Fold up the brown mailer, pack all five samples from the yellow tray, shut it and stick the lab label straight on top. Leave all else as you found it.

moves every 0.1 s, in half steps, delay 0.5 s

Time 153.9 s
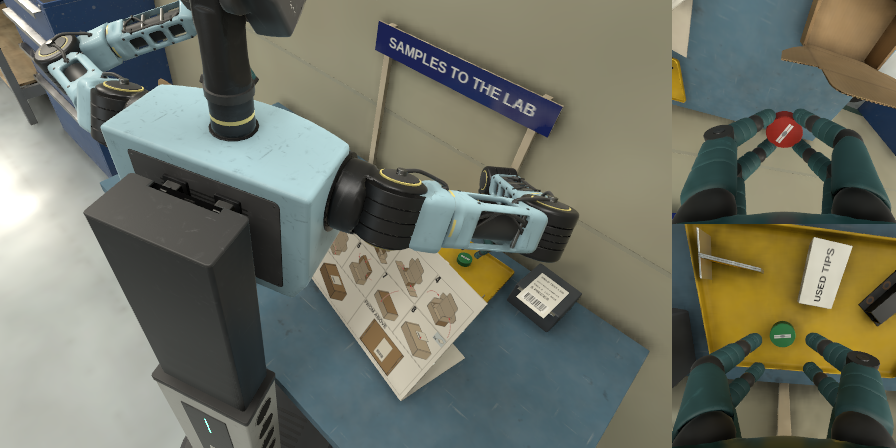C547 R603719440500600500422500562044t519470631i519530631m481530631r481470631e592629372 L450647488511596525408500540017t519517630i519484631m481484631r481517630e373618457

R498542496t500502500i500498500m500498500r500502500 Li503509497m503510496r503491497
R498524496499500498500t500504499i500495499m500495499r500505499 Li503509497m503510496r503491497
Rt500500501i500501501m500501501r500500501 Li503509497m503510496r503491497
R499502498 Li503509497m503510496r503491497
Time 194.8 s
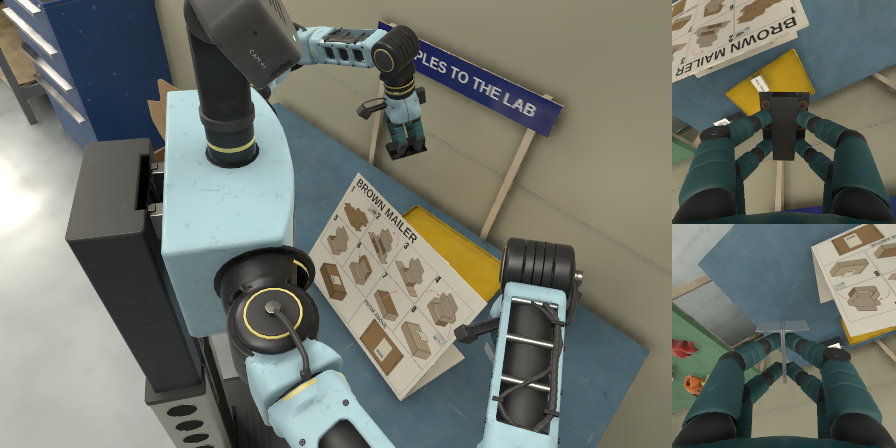C547 R575647333526596507473500596000t519492631i519507631m481508631r481493631e533609262 L542647454526596507473500596020t518518629i519482630m481482631r481518631e465619495

B460539584
B460539586
B460539586
B461538584
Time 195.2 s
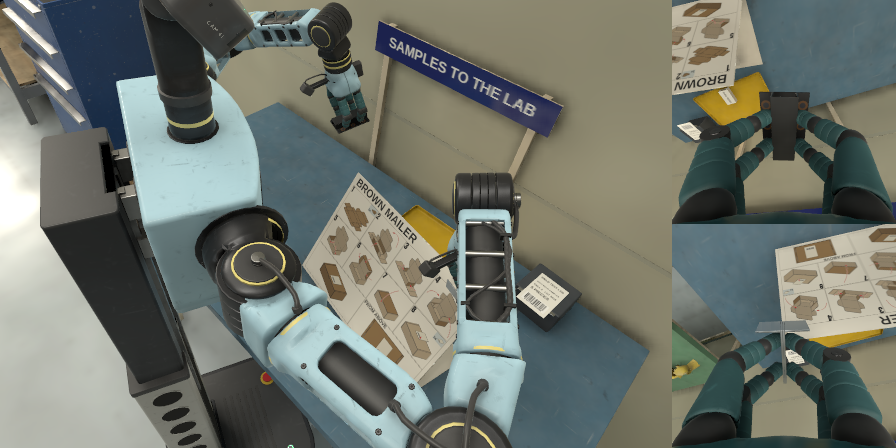C547 R563647365524596512455500589000t519492631i519507631m481508631r481493631e536609288 L507647477524596512454500589020t518518629i519482630m481482631r481518631e421619502

B462538581
B464536578
B467534573
B470531566
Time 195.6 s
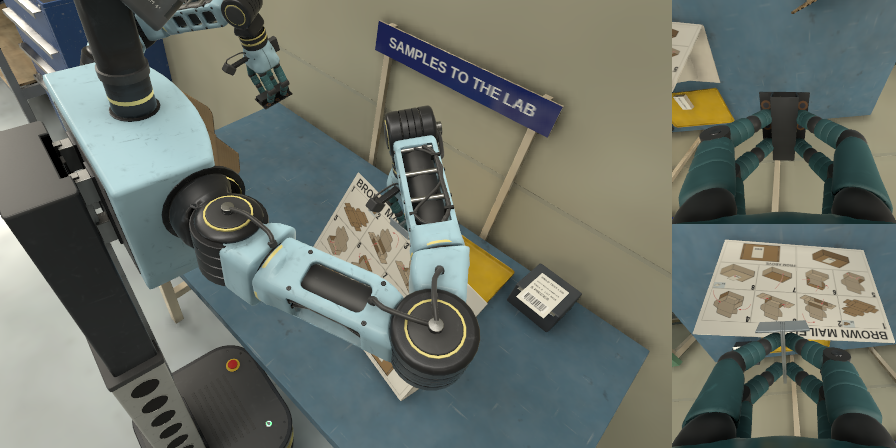C547 R539647401521596518435500576000t519492631i519507631m481508631r481493631e532609320 L457647496521596518434500575020t518518629i519482630m481482631r481518631e368619500

L502498496501500502500 B473527559
B477524551
B481520542
B485516533
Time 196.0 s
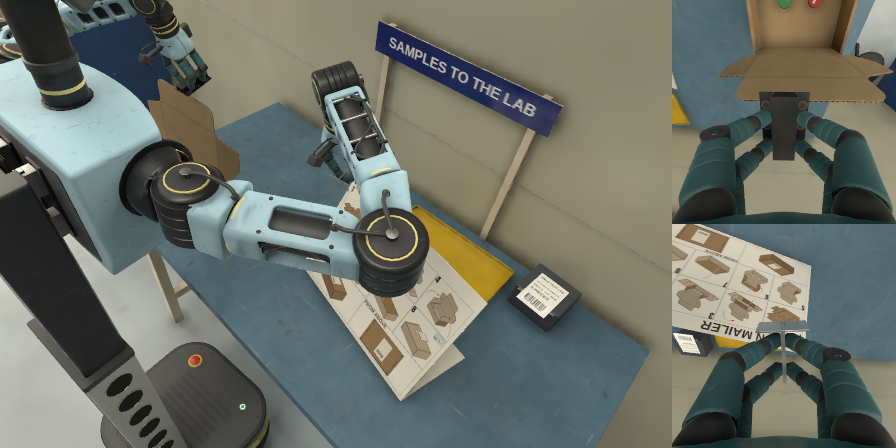C547 R509647428516596522419500559000t519492631i519507631m481508631r481493631e521609347 L408647502516596522419501559020t518518629i519482630m481482631r481518631e322619486

Rt500510496i500483491 B490511523
B495506513
hold
hold
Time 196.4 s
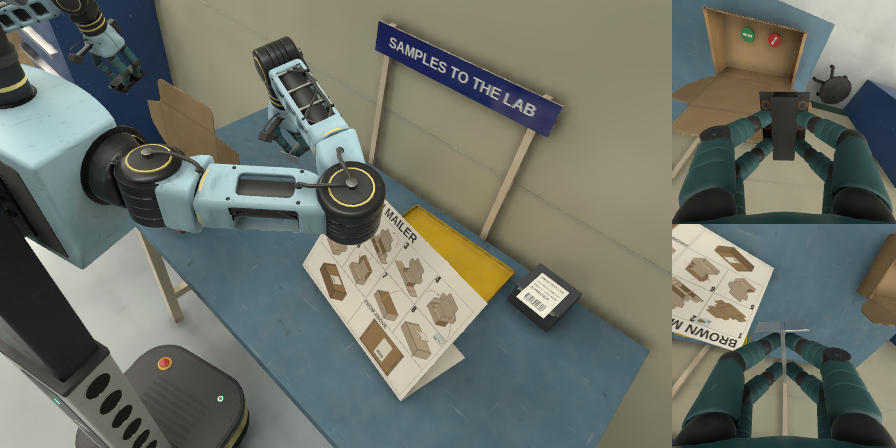C547 R484647443513596524411500545000t519492631i519507631m481508631r481493631e510609364 L372647500512596525411500545020t518518629i519482630m481482631r481518631e293619471

hold
hold
hold
hold
